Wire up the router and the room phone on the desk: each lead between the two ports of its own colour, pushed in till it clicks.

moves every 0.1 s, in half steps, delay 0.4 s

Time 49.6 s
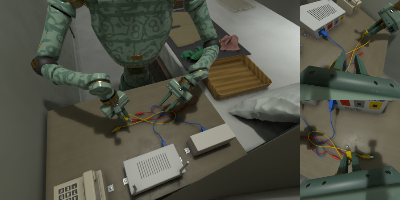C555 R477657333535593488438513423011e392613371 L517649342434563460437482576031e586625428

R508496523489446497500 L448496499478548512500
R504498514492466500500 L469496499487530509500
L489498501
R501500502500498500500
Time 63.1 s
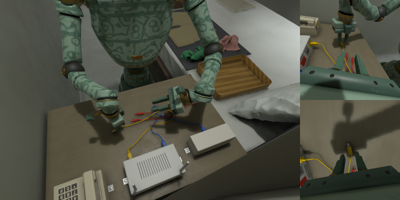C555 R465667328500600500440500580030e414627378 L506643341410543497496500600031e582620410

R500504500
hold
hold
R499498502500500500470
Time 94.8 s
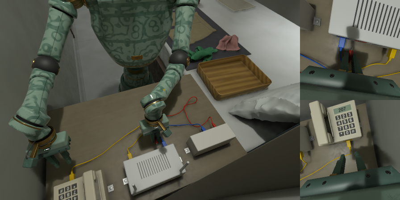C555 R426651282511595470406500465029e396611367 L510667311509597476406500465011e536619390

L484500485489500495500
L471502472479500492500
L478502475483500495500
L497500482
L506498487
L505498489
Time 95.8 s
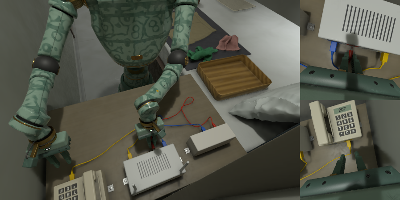C555 R426651282511595470406500465029e396611367 L507668305512593466406500466011e534616387

hold
L505500489
L506500485
L506500485
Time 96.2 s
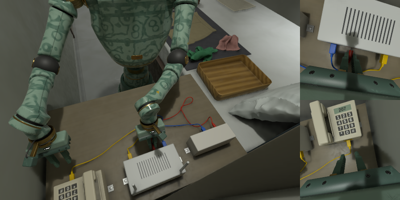C555 R425650283511595470406500465029e396611367 L507668304512594467406500466011e534615386

hold
hold
hold
hold
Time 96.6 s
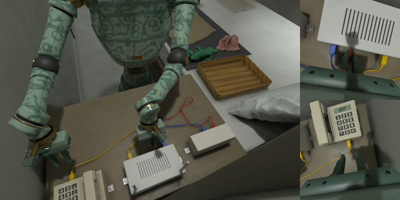C555 R425650283511595470406500465029e396611367 L507668304512594467406500466011e534614385

L509500484
L511500478
L512500472
L514502469
L512502472
L512500472494500498500
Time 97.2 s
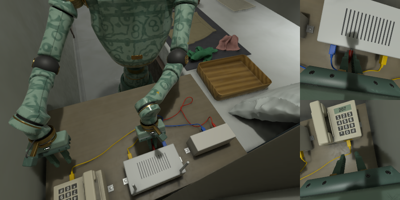C555 R425650283511595470406500465029e396611367 L507668303512594468406500466011e533614385

hold
L512500474
L509500484
L506500493
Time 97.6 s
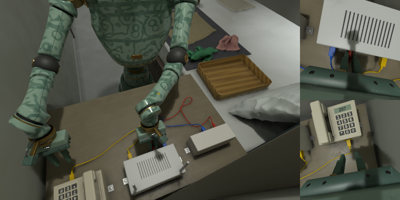C555 R425650283511595469406500465029e396611367 L508668302512594469406500465011e533611383

L502500499
L502500501
L502500501
hold
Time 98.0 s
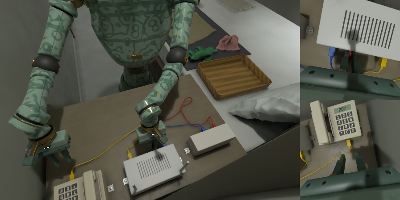C555 R425650283511595469406500465029e396611367 L508668302512595469406500465011e533612384

hold
R524492532489494495500 L502500501498500499519
R549484565478488489500 L502500499
R559480580472484488500
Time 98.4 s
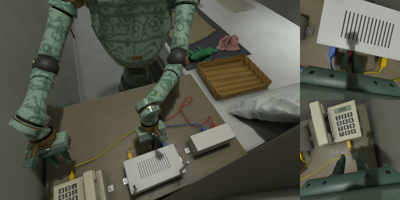C555 R426651282511595470406500465029e396611367 L508668302512594467406500466011e534614385

R559480580472484488500 L499492502
R560480578474484488500 L499470504
R555480573476484489500 L499444510e508502500
R534488546486490492500 L513428527
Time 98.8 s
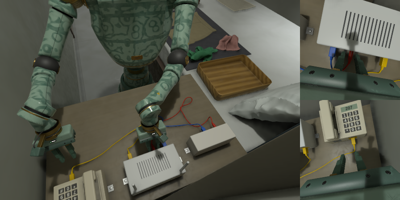C555 R431649289516591463408501461029e392615374 L508668302512593467406500466030e534614385

R511496518 L531426543
L552450557494504498500
L566470572487508496500
L572482582483510493500
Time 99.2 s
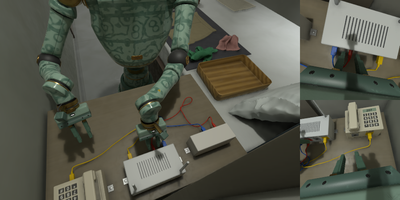C555 R443645306529581448413500451029e385623389 L508661303512593466406500466030e535614386

L571486584481512492500e576550587
L570488581483512495500e586536588
L572488582483510495500e591522592
L570488581483510495500
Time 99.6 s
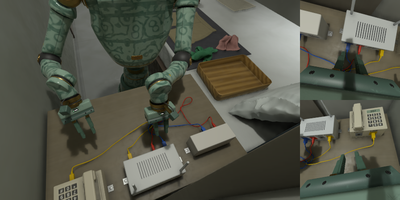C555 R444645308531579447414500450029e384623391 L518649315512591460405499469030e543625397

L564488578483510493500
L538492547490506497500
L514498517
hold
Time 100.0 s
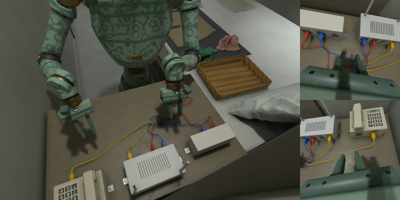C555 R444644308531579447414500450029e384623391 L533646333512584447403499477030e561633416

L498500499501500498500
L499500502
hold
hold
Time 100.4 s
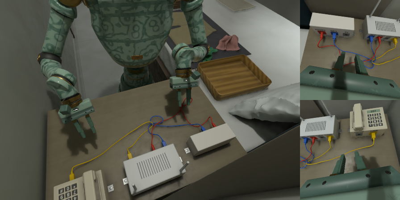C555 R444644308531579447414500450029e384623391 L542644343511579439402499482030e574632430

hold
hold
hold
hold
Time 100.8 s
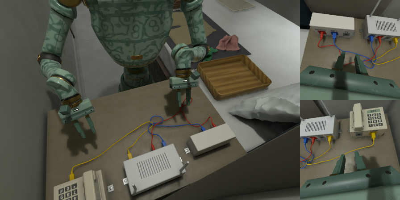C555 R444644308531579447414500450029e384623391 L542644344511579440402500482030e573632430

hold
hold
hold
hold
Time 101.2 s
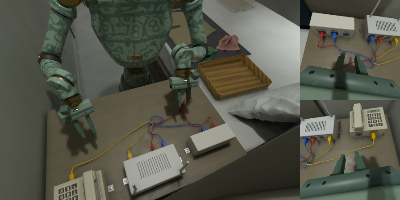C555 R444644308531579447414500450029e384623391 L542644344511579440402500482030e573632430

hold
hold
hold
hold
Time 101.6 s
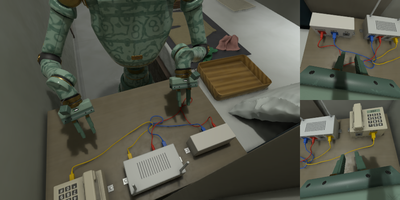C555 R444644308531579447414500450029e384623391 L542644343511579440402500482030e573632430

done
